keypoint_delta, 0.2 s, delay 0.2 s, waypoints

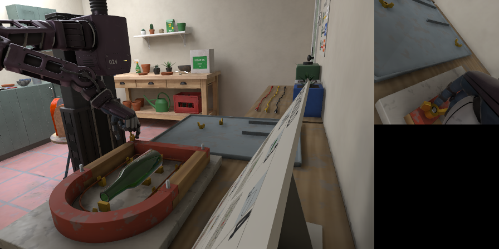R -195 236 692, -1 100 0, 100 1 1, 28, tips 13 12 105, 13 68 106, 5 36 62, -8 34 55, -17 32 48. Base. Camera 321, -2 29 96, 100 6 0

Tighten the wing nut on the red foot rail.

R494500491500502497509499497t500500500i500500500m499500499r500500499l500501500 B500500500
